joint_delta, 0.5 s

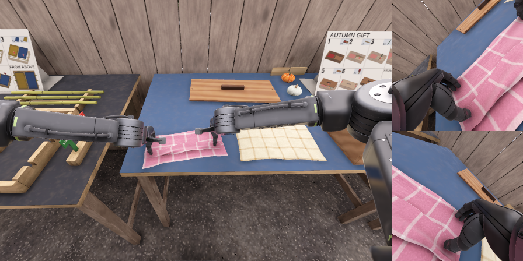R joints 99 29 -116 105 50 -62 92, 554 -69 14, 3 0 -100, 100 2 3, 51, tips 13 6 105, 18 70 105, 3 70 105, -11 71 102, -23 73 92. L joints 105 45 -125 120 44 -63 97, 511 166 14, 2 1 -100, -100 -8 -3, 49, tips 13 -7 104, 18 -68 105, 3 -69 105, -11 -68 103, -23 -71 92. Torso joints 611. Base. Head 0 46. Camera 133 0 482, 70 0 -72, 0 -100 0

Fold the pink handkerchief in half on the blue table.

R515505509498519507469488t500506499i500495500m500497499r500495500l500495500 L517503511497524494484496t500497500i500500500m500500500r500500500l500500500
